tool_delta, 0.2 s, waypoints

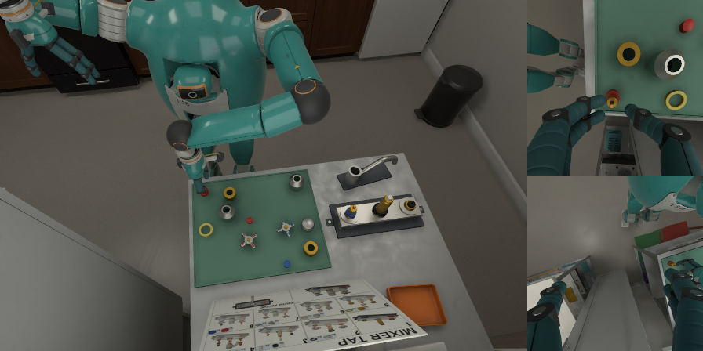R -485 489 572, 0 100 0, 99 0 -13, 126, tips 0 -75 146, 12 74 147, -12 74 147. L -194 788 438, 1 100 2, 14 2 -99, 25, tips 0 21 145, 12 -20 147, -12 -21 147. Base. Camera 877, -1 86 50, 100 1 0

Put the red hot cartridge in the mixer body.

R500501500 L492498505500499500501t500500500i500499500m500500500 B500500500
